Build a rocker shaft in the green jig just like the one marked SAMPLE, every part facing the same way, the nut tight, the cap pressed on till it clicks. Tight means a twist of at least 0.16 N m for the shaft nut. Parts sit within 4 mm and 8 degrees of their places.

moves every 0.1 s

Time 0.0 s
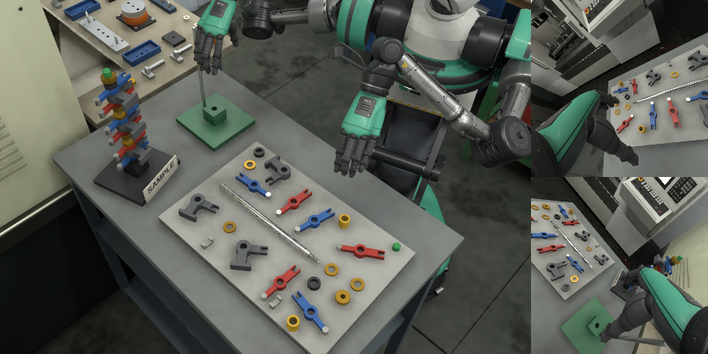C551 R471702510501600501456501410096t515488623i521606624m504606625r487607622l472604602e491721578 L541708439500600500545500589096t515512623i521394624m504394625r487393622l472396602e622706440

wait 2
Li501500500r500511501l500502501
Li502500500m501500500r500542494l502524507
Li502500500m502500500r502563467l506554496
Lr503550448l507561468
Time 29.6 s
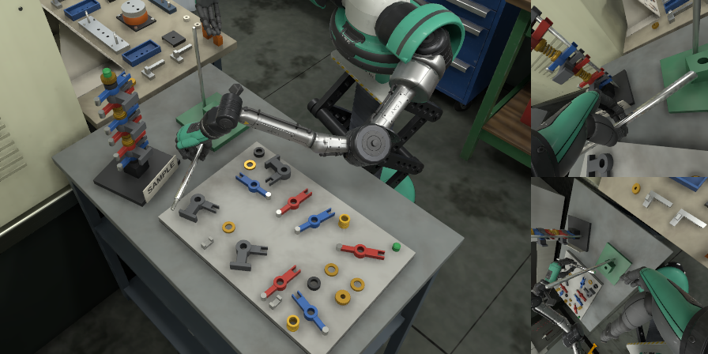C551 R464709565552516416459591492096t515488623i521606624m504606625r487607622l472604602e501713666 L452747471500600500596500471009t515465624i524441625m507441626r490458556l478458551e554725457

hold
L500498500
hold
hold
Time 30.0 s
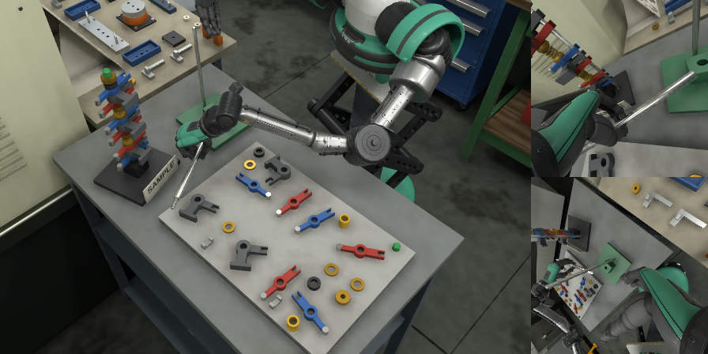C551 R464709565552516416459591492096t515488623i521606624m504606625r487607622l472604602e501713666 L452746471500600500596500471009t515465624i524440625m507441626r490458556l478458551e554724457

hold
hold
L501491508495502504500
L500484515490504508500
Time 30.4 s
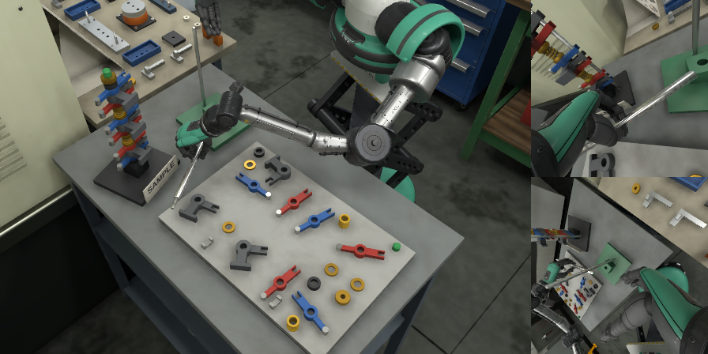C551 R464709564552516416459591492096t515488623i521606624m504606625r487607622l472604602e501713666 L452745472498600498595501470009t515465624i524440625m507441626r490458556l478458551e555725456

L500479519488505511500
L501479520488506511500
L501480520487506511500
L500480519487505511500
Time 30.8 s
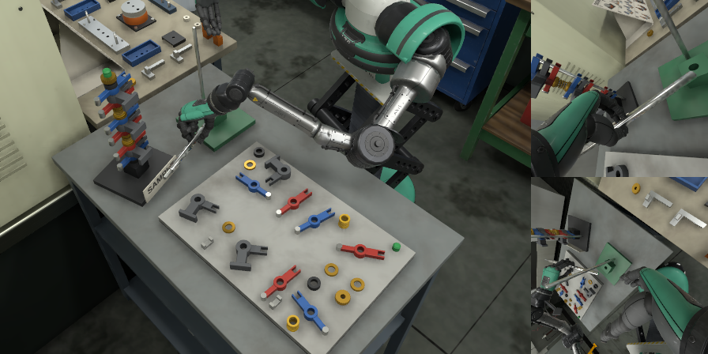C551 R464709565552516416459591492096t515488623i521606624m504606625r487607622l472604602e501713666 L451738479482596480592509461009t516465624i524440625m507441626r490458556l478458551e556725455

L500480519488505512500
L501481519488506511500e502496497
L501481519487506511500e501495498
L500480519487506511500e499496499
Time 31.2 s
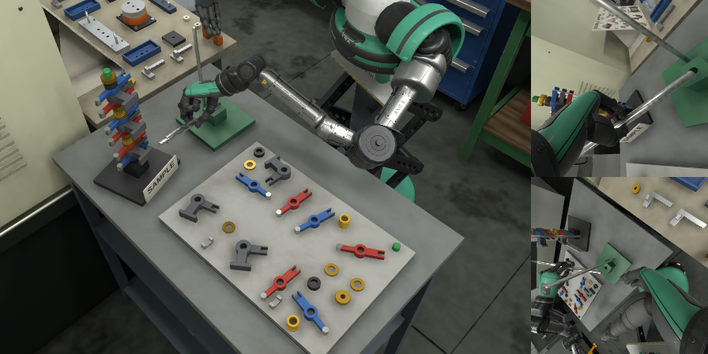C551 R464709565552516416459591492096t515488623i521606624m504606625r487607622l472604602e501713666 L450730486465587465586516452009t516465624i524440625m507441626r490458556l478458551e557723454

L500481520487506511500e499498500
L501482519487505511500
L501481519487505511500
L500482518488506511500
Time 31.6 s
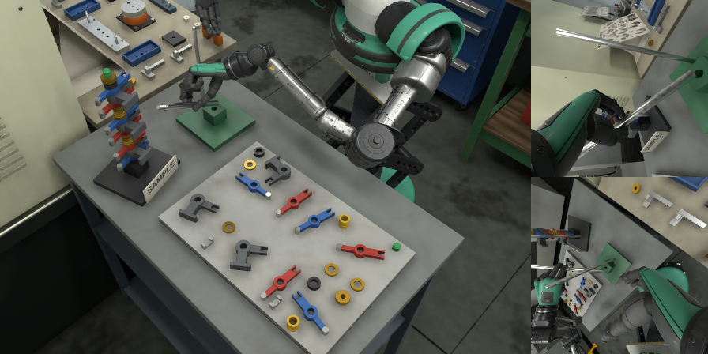C551 R464709565552516416459591492096t515488623i521606624m504606625r487607622l472604602e501713666 L450722493449572453579519442009t516465624i524440625m507442626r490458556l478458551e556723455

L500481518488506511500
L500482518487506511500
L500483518488505511500
L500486515490504510500t500473488r499499499
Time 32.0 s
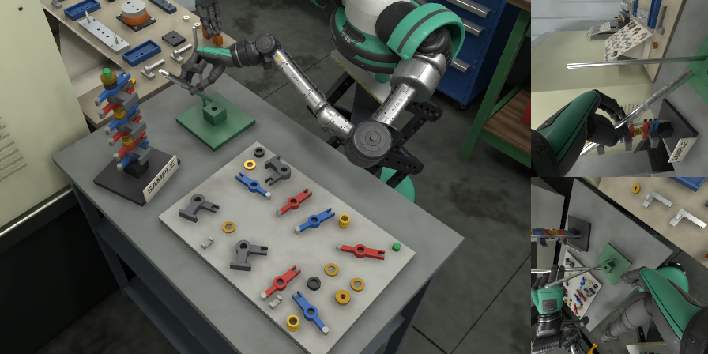C551 R464709565552516416459591492096t515488623i521606624m504606625r487607622l472604602e501713666 L449715500436556447572520433009t516465624i524440625m507442626r490458556l478458551e555722455

L501490509494503506500
hold
hold
hold
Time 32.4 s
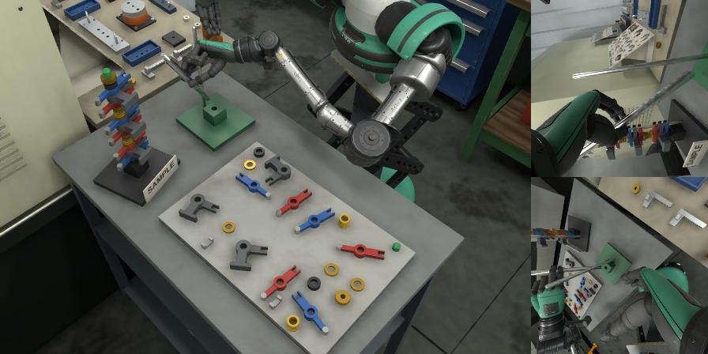C551 R464709565552516416459591492096t515488623i521606624m504606625r487607622l472604602e501713666 L449712503431547446568520430009t516465624i524440625m507442626r489457556l478458551e554722456

hold
hold
hold
L501505499499501498500
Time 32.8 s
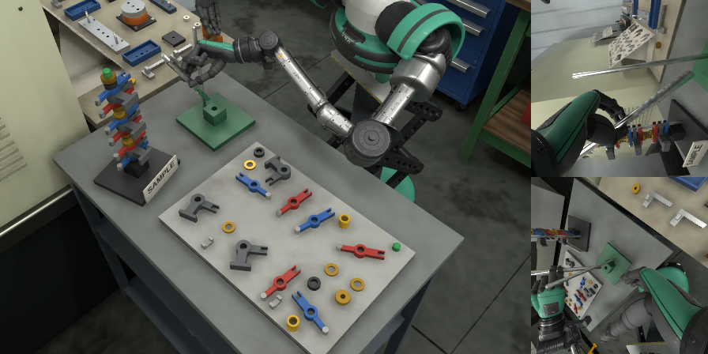C551 R464709565552516416459591492096t515488623i521606624m504606625r487607622l472604602e501713666 L449712503431547446568520430009t516465624i524440625m507442626r489457556l478458551e554722456

L501512499498502496500
L501514499498503496500
L502512500499502497500
L502509501
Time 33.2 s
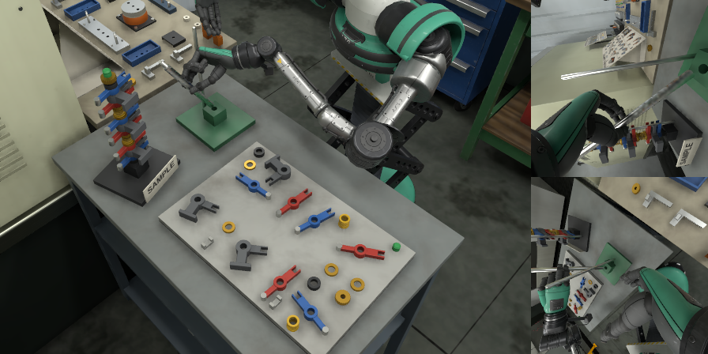C551 R464709565552516416459591492096t515488623i521606624m504606625r487607622l472604602e501713666 L449718502431550447567515427009t516465624i524440625m507442626r489457556l478458551e556723455

L502507502500501499500
L502505502
L502504502
L502502502
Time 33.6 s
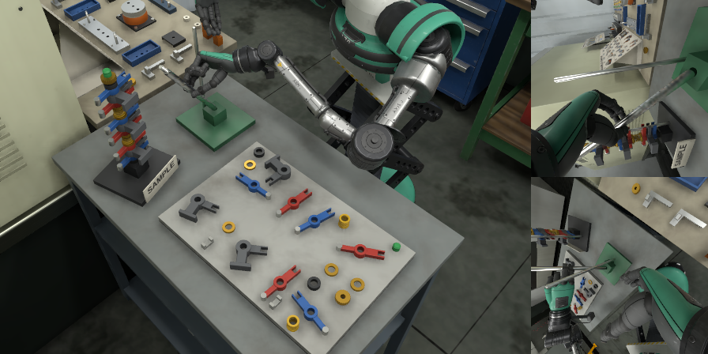C551 R464709565552516416459591492096t515488623i521606624m504606625r487607622l472604602e501713666 L449721503431550447567514427009t516465624i524440625m507442626r489457556l478458551e557724455

hold
hold
Lt499473488
hold
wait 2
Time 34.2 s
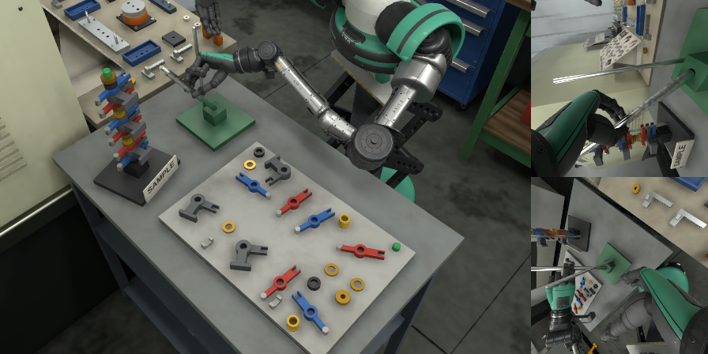C551 R464709565552516416459591492096t515488623i521606624m504606625r487607622l472604602e501713666 L449721503431550447567514427009t516465624i524440625m507442626r489457556l478458551e557724455

L502498501499503502500
L503497501498506504500
L504497502498507506500
L505497502498508507500
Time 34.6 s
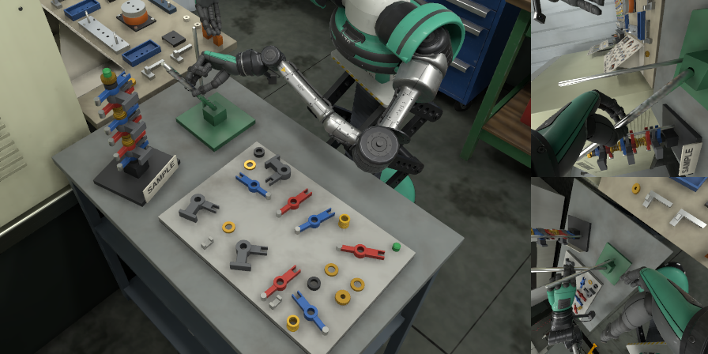C551 R464709565552516416459591492096t515488623i521606624m504606625r487607622l472604602e501713666 L450720504425545452560516421009t516465624i524440625m507442626r489457556l478458551e559725453

L506497504497511509500
L507496506496514511500
L508496507496516511500
L508496507496517511500
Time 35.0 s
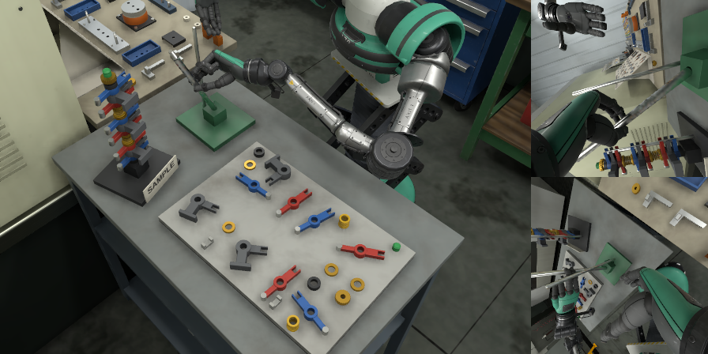C551 R464709565552516416459591492096t515488623i521606624m504606625r487607622l472604602e501713666 L452719506412532464543519412009t516465624i524440625m507442626r489457556l478458551e567726449

L507497506496517510500
L506498506496518510500t498474488
L506497505496518509500
L506497505496518509500
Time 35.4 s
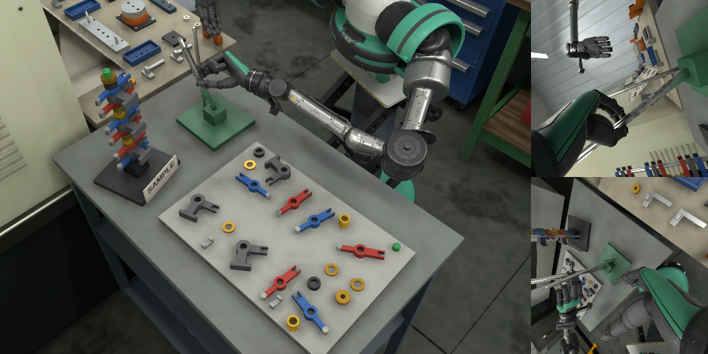C551 R464709565552516416459591492096t515488623i521606624m504606625r487607622l472604602e501713666 L454717510402515490513517402009t516465624i524440625m507442626r489457556l478458551e574720445

L506497505497518508500
L505498504496518507500
L504498504495518507500
L504498505495518507500e491472500
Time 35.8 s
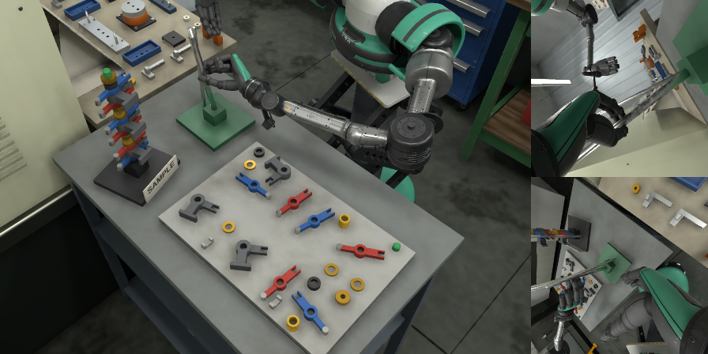C551 R464709565552516416459591492096t515488623i521606624m504606625r487607622l472604602e501713666 L457717513401504515486511402009t516465624i524440625m507442626r489457556l478458551e573705441

L505498506495518506500e490479502
L505499506494518505500e487481504
L504499506494519505500e484483506
L504500507494519505500e484486507
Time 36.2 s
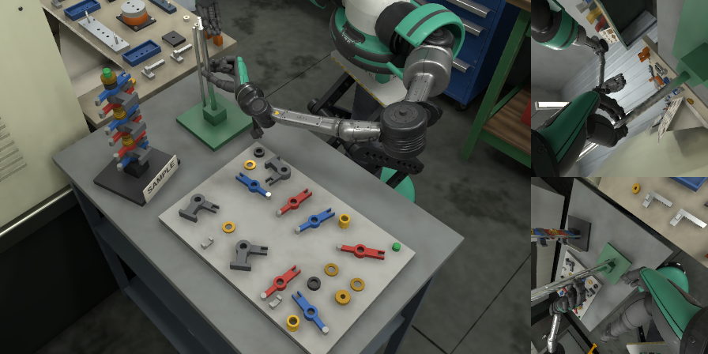C551 R464709565552516416459591492096t515488623i521606624m504606625r487607622l472604602e501713666 L459717517409498541459502409009t515465624i524440625m507442626r489457556l478458551e569698443

L504500507494517505500e483489508
L504500507494515504500
L502500505496509502500
hold
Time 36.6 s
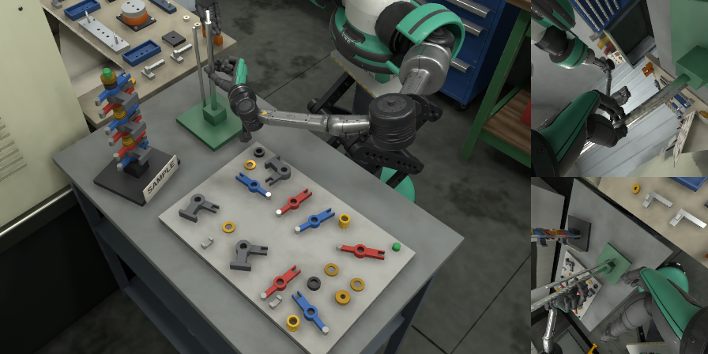C551 R464709565552516416459591492096t515488623i521606624m504606625r487607622l472604602e501713666 L461717520417498556444494417008t515464624i524440625m507442626r489457556l478458551e563694445

Lt499475490
hold
hold
Lt504481491i498510496
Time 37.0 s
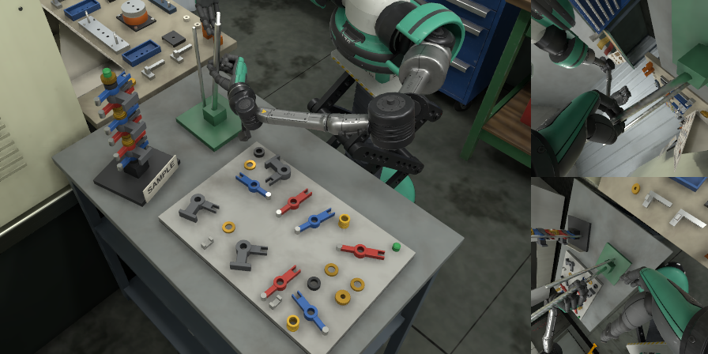C551 R464709565552516416459591492096t515488623i521606624m504606625r487607622l472604602e501713666 L460717521417497556444494417000t514454621i523444624m506448623r489457556l478458551e563694446

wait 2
L501501498t501492496i500505498m500504498
Lt499500500i500501500m500501500
Lt499501500i500499500m500499500
Lt499501500i500499500m500498500
Lt500501500i500498500m500498500
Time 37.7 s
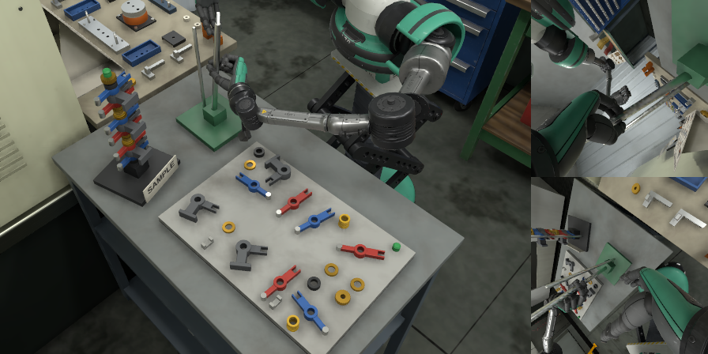C551 R464709565552516416459591492096t515488623i521606624m504606625r487607622l472604602e501713666 L460717520417497556444494417000t515456621i523441624m506447624r489457556l478458551e563694446

Lt500502500i500498500m500498500
L501501499t500512501i500490500m500489500r500501504l500501503
Lt500515502i500487500m500485501
Lt500514502i500488500m500484501r500502507l501502506
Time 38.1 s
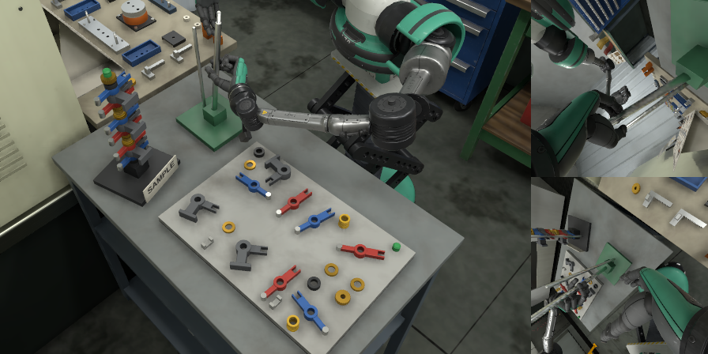C551 R464709565552516416459591492096t515488623i521606624m504606625r487607622l472604602e501713666 L461717520417498556445494417011t515463622i524435625m506439624r490458558l478459552e563694445

Lt500509502i500497501m500493501l501501503
Li500503501m500499501r500500503
Lt500503501r500500502l500500502
Lm500502500r500500502
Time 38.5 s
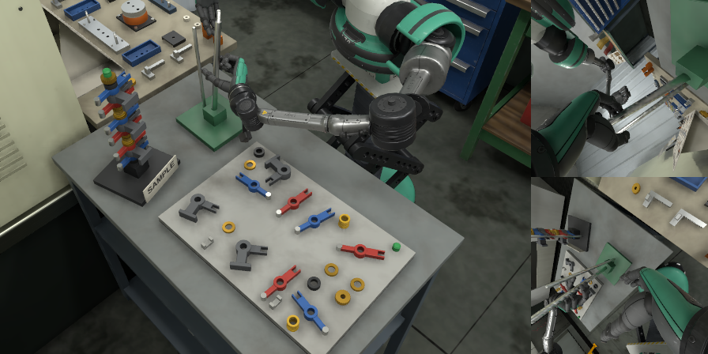C551 R464709565552516416459591492096t515488623i521606624m504606625r487607622l472604602e501713666 L461717520417498556445494417030t515475624i524430626m506430626r490459563l478460556e563694445

hold
Lr500500502l501500502
hold
L502500500
L505499499
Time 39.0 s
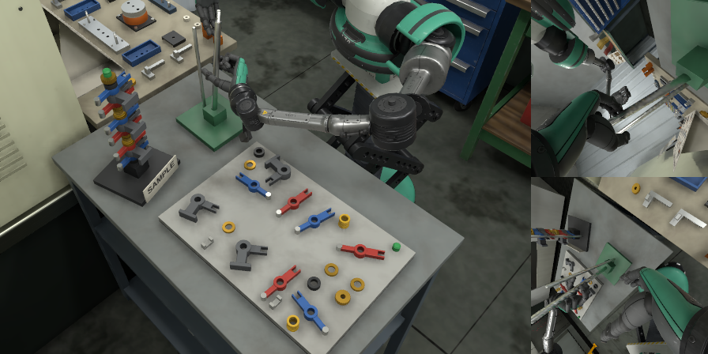C551 R464709565552516416459591492096t515488623i521606624m504606625r487607622l472604602e501713666 L461717520417498556444494417030t515476625i524431626m506431625r490459566l479461559e563694445

L508499499
L509499499
L507499499
hold
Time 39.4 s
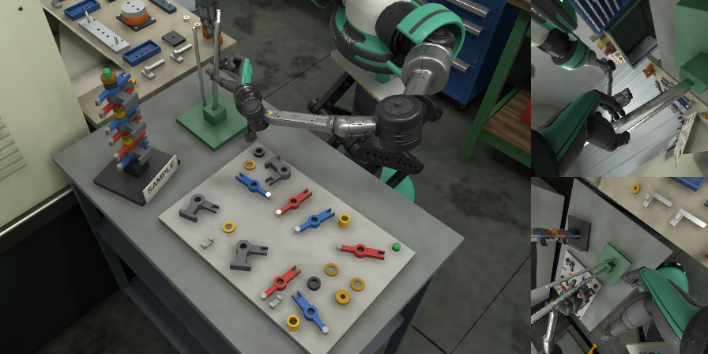C551 R464709565552516416459591492096t515488623i521606624m504606625r487607622l472604602e501713666 L464717519417498556445494417030t515476625i524431626m506431625r490459566l479460559e566694444

hold
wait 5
L500500502t500494500i500506500m500505500
L500500504
L500499505t500494500i500506500m500505500
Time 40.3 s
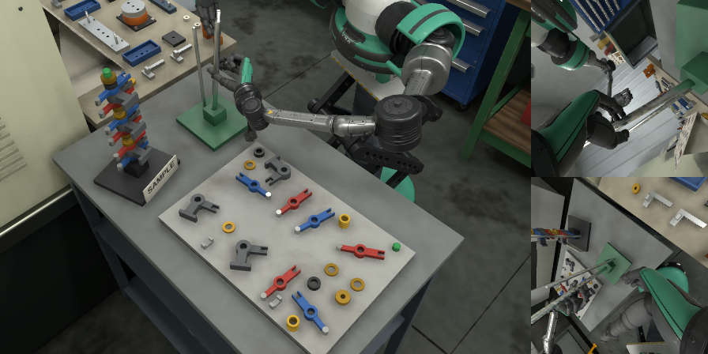C551 R464709565552516416459591492096t515488623i521606624m504606625r487607622l472604602e501713666 L464717520417498556445494417020t515471625i524436626m506435625r490459566l479460559e566694444

L500499505t500495500i500506500m500505500
Lt500495500i500506500m500505500
Lt500495500i500506500m500505500
Lt500500499i500506500m500505500
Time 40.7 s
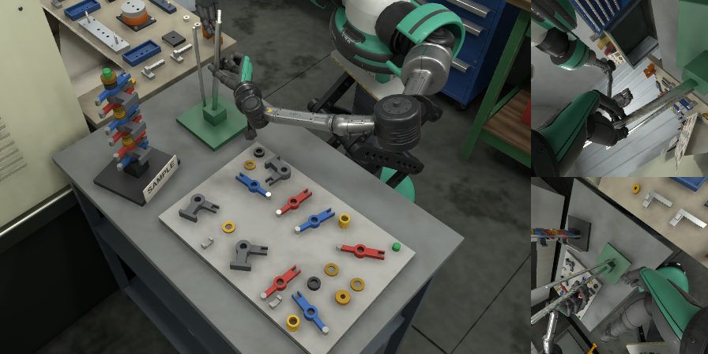C551 R464709565552516416459591492096t515488623i521606624m504606625r487607622l472604602e501713666 L464717521417498556445494417011t515467625i524442626m506441625r490459566l479460559e565694444

Li500501499m500505500
Lm500506500
Lt500499500m500506500
L500500500t500495499i499505499m500502498
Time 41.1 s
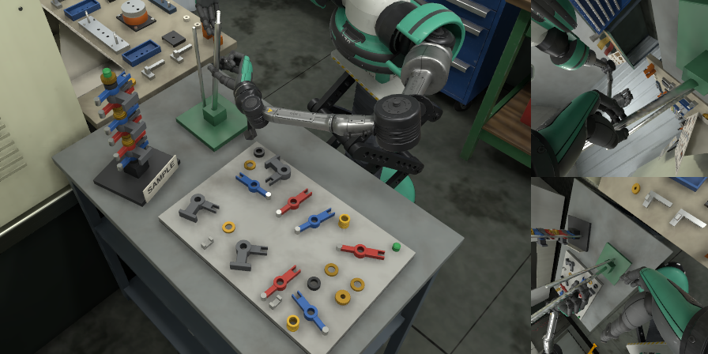C551 R464709565552516416459591492096t515488623i521606624m504606625r487607622l472604602e501713666 L464717522417498556444494417010t515469625i524442625m507446627r490459566l479460559e565694444

Lt501486496i499509498m499504496r500500497l500500498
Lt502479493i498511497m499507495
Lt502480493m499509495r500500497l501500497
L498500499i498510496r500500497
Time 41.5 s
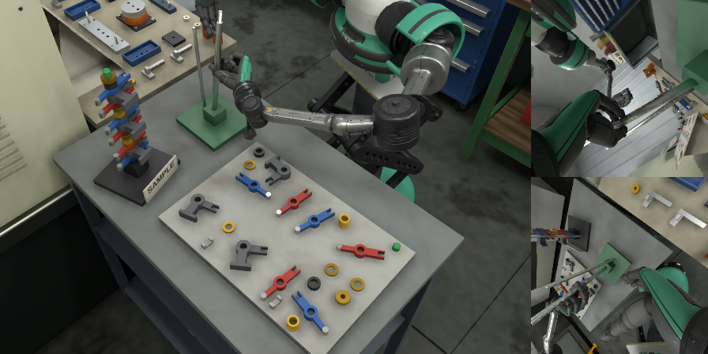C551 R464709565552516416459591492096t515488623i521606624m504606625r487607622l472604602e501713666 L463717522417498556445494417003t515464623i524445625m506446624r490459563l479460557e565694444

L495500498t502484494i498511496l501499498
L494501497i497511496m499507497r500500497l500500498
L494503496t502488496i497512495l500500498
L495506496r500499497l500500498
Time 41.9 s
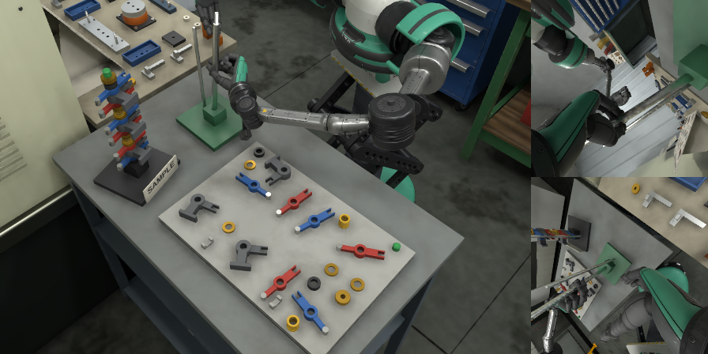C551 R464709565552516416459591492096t515488623i521606624m504606625r487607622l472604602e501713666 L460717521417497556444494417000t515459622i523448625m505451622r490460560l479460554e563695446

L497508497
L498511497m500504498r500499497l500499498
L500512497
L501513497
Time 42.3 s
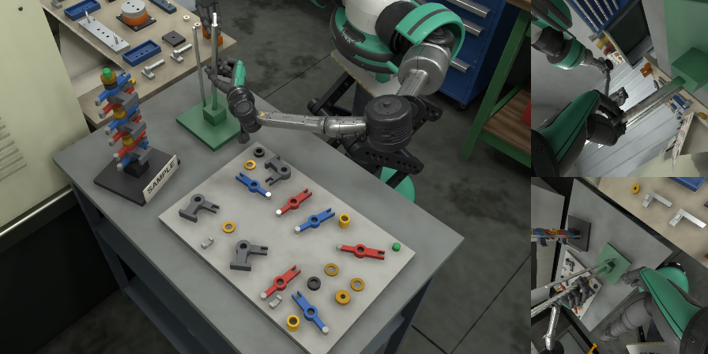C551 R464709565552516416459591492096t515488623i521606624m504606625r487607622l472604602e501713666 L460720521417497556444494417000t515459622i523449624m505452622r490459557l478459552e561697446

L501513497i498509497r500499499l500499499
L501513497
L501511497
L501509496
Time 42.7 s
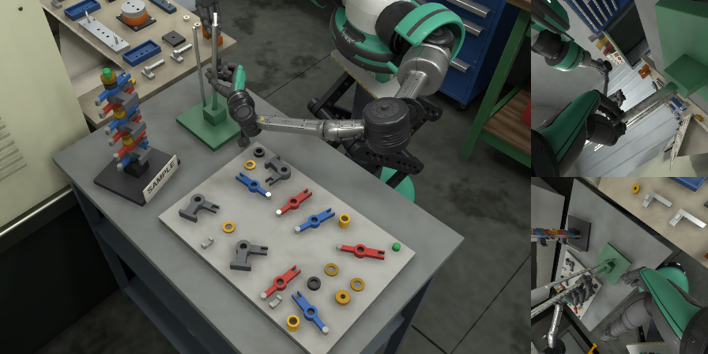C551 R464709565552516416459591492096t515488623i521606624m504606625r487607622l472604602e501713666 L459724522417497556444494417000t515459622i524448625m505452622r490458556l478458551e561699446

Lt501488496i497511496r500499499
L502504496
hold
hold
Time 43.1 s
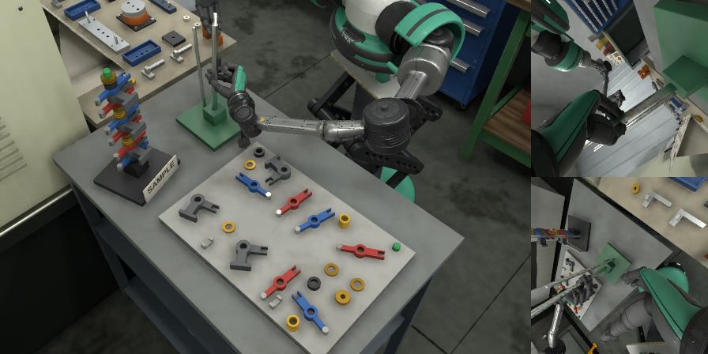C551 R464709565552516416459591492096t515488623i521606624m504606625r487607622l472604602e501713666 L459724522417497556444494417000t514460623i523448625m505452622r490457556l478458551e561699446

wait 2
Lt501494498i499506498m500502499
Lt500501500i500501500m500501500
Li500499500m500499500
Lt500501500i499499500m500498500
Lt500501500i499499499m500497500
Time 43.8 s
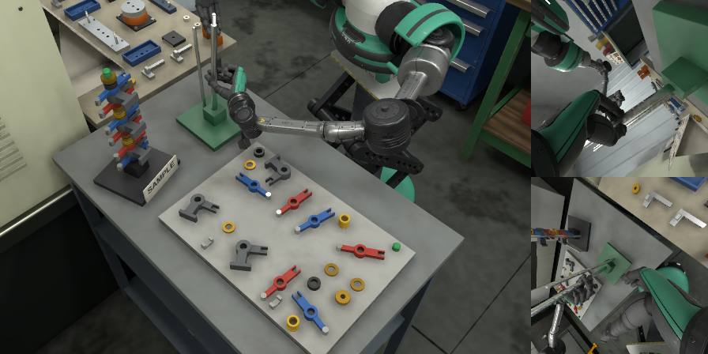C551 R464709565552516416459591492096t515488623i521606624m504606625r487607622l472604602e501713666 L460725521417497556445494417000t514462623i524444626m505450623r490457556l478458551e561699446

Lt500502500i499499499m500497500
Lt500510500i500488500m500488500r500502504l501502502
Lt501512501i500487499m500482501l501502503
Lt501509501i501487498m501481501r500502507l501502506
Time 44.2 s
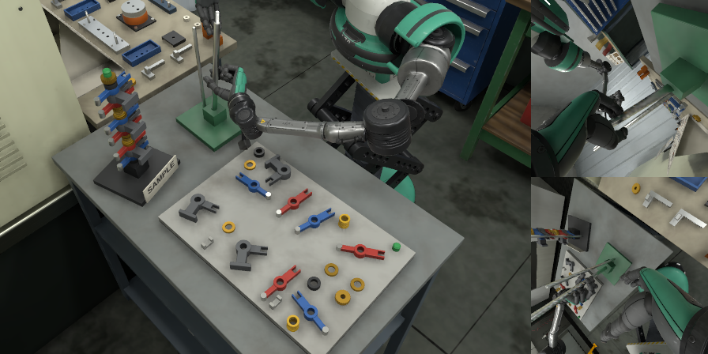C551 R464709565552516416459591492096t515488623i521606624m504606625r487607622l472604602e501713666 L460725521417498556445494417019t514470623i523435626m506438624r490459559l479460553e561699446

Li501496499m501489501
Lm501499501r500500504l500501503
Lt500501500i500502501m500504501r500500502l500500502
Lr500500502l500500502
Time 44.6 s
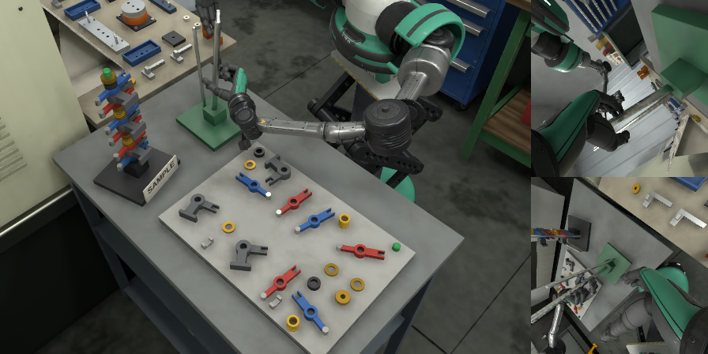C551 R464709565552516416459591492096t515488623i521606624m504606625r487607622l472604602e501713666 L460725521417498556445494417029t515474624i524431625m507429625r490459564l479461558e561699446

hold
Lr500500501
hold
L502497500
L504491499
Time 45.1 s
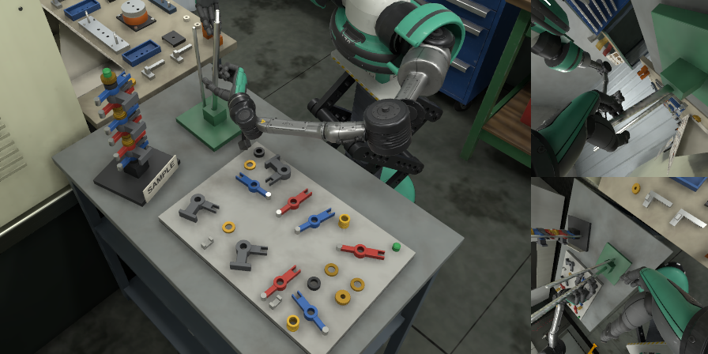C551 R464709565552516416459591492096t515488623i521606624m504606625r487607622l472604602e501713666 L460725521417498556445494417028t515475624i524431625m506431625r490459566l479461559e561699446

L507487497
L508485497e508489496
L508485498
L507486498
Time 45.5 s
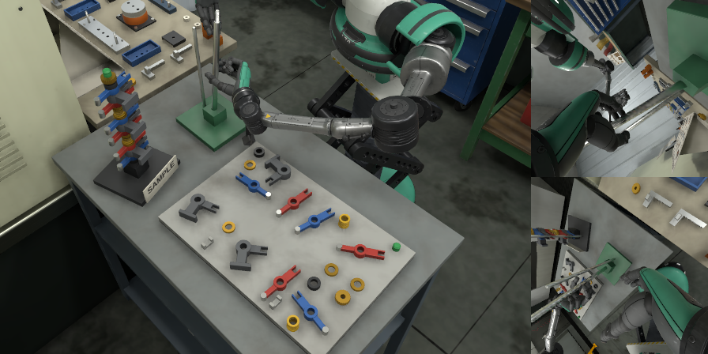C551 R464709565552516416459591492096t515488623i521606624m504606625r487607622l472604602e501713666 L463719520417498556445494417028t515475624i524431625m506431625r490459566l479461559e565695444

L505490498
L503495499
hold
hold
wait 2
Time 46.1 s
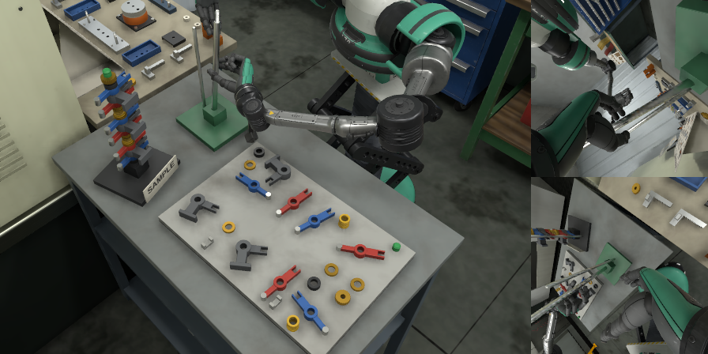C551 R464709565552516416459591492096t515488623i521606624m504606625r487607622l472604602e501713666 L464717519417498556445494417028t515475624i524431625m506431625r490459566l479461559e566694444

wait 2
L500500503t500496500i500505500m500505500
L501500505
Lt500496500i500505500m500505500
Lt500497500i500505500m500505500
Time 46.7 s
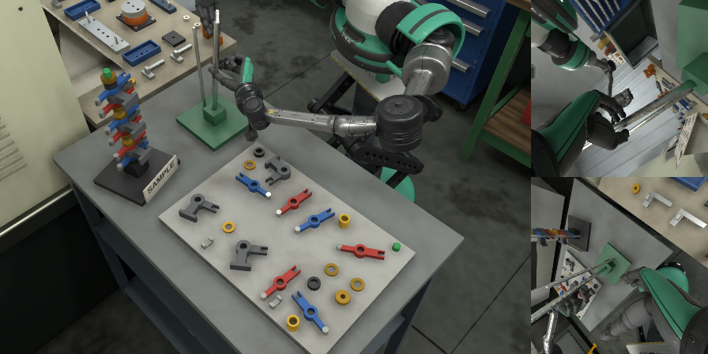C551 R464709565552516416459591492096t515488623i521606624m504606625r487607622l472604602e501713666 L465717520417498556445494417020t515471624i524436625m506436625r490459566l479461559e566694444

L500499500t500497500i500505500m500505500
Lt500497500i500505500m500505500
Lt500496500i500505500m500506500
Lt500501500i500505500m500506500
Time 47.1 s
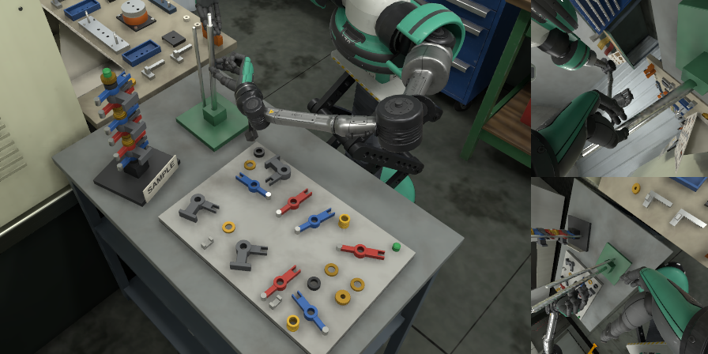C551 R464709565552516416459591492096t515488623i521606624m504606625r487607622l472604602e501713666 L464717520417498556445494417010t515468624i524442626m506443626r490459566l479461559e566694444

Li500506500m500506500
Li500506500m500505500
Lt500492498i499503498m500503498
Lt500497500i500503499m500502499
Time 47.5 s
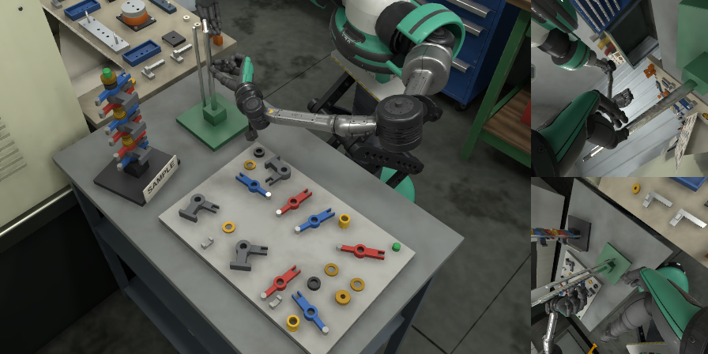C551 R464709565552516416459591492096t515488623i521606624m504606625r487607622l472604602e501713666 L465717520417498556444494417004t515468624i524449625m506449625r490459566l479461559e566694444

Lt500496500
Lt500498501m500500501
Lt500496501
Lt500496500
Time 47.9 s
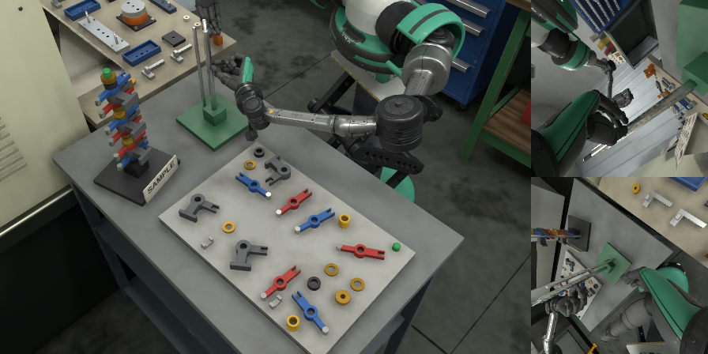C551 R464709565552516416459591492096t515488623i521606624m504606625r487607622l472604602e501713666 L465717520417498556445494417000t515463624i524450625m506450625r490459566l479461559e566694444

Lt500495500
Lt500496499i499500500m500501499
Lt500494498i499502500m500503498
Lt500500499i501494502m500504498
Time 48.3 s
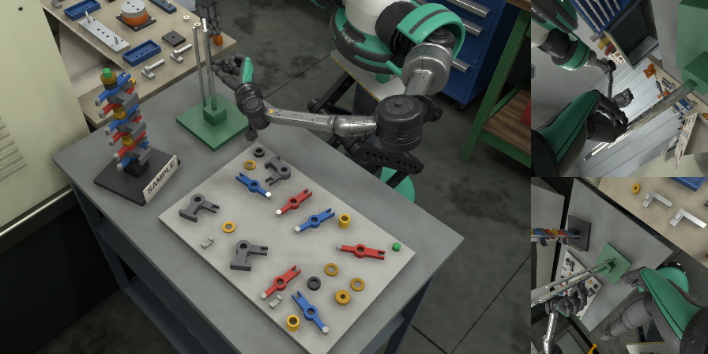C551 R464709565552516416459591492096t515488623i521606624m504606625r487607622l472604602e501713666 L465717520417498556445494417000t515460624i524450625m506450625r490459566l479461559e566694444

Lt499518503i500478504m498511484
Lt499534503i497459502m498513467
Lt498542500i493454498m500505457
Lt501536496i493468495m501496469
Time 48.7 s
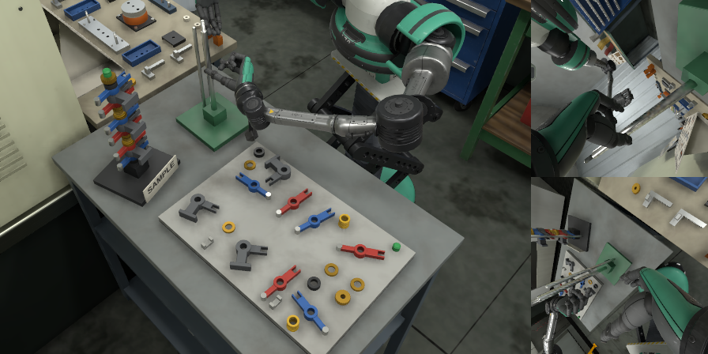C551 R464709565552516416459591492096t515488623i521606624m504606625r487607622l472604602e501713666 L465717520417498556445494417038t514490627i521411629m504463591r490459566l479461559e566694444

Li494483495m502493484
hold
Lt500504499
Lm500500499
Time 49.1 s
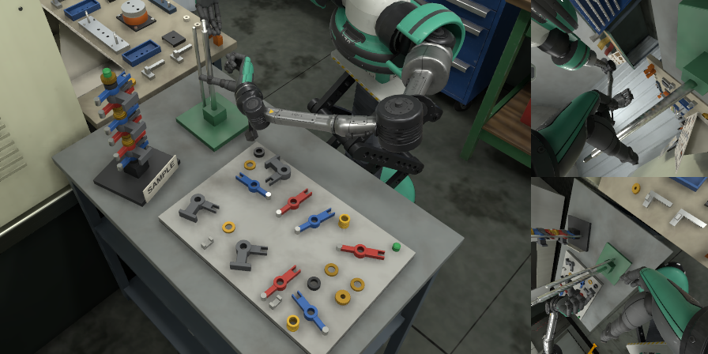C551 R464709565552516416459591492096t515488623i521606624m504606625r487607622l472604602e501713666 L465717520417498556445494417070t515512623i515398625m506456575r490459566l479461559e566694444

Le498497501
Le498487502
Le496480504
Le495480505
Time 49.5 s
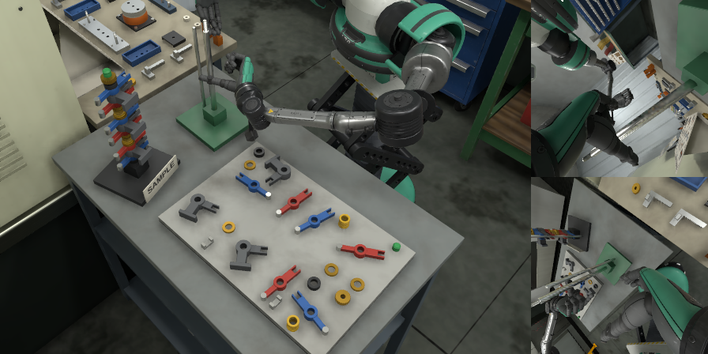C551 R464709565552516416459591492096t515488623i521606624m504606625r487607622l472604602e501713666 L465717520417497556444494417070t515512623i515397625m506457574r490459566l479461559e565690445

Le494481506
Le495486505
hold
hold
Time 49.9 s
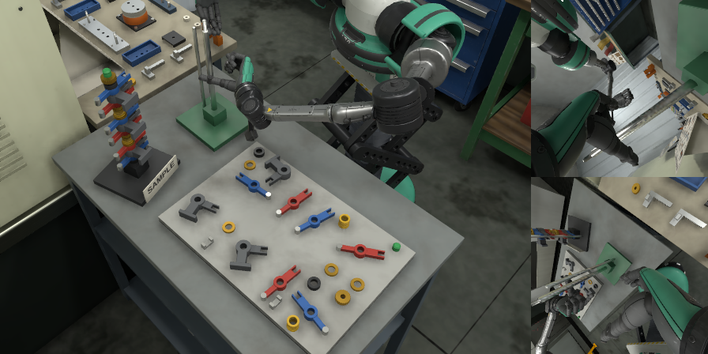C551 R464709565552516416459591492096t515488623i521606624m504606625r487607622l472604602e501713666 L464717520417497556444494417070t515512623i515397625m506457574r490459566l479461559e564684446

hold
L510497494t500496501i500505500
L519494488t500490502i500510501
L524492484t500488501i500510500
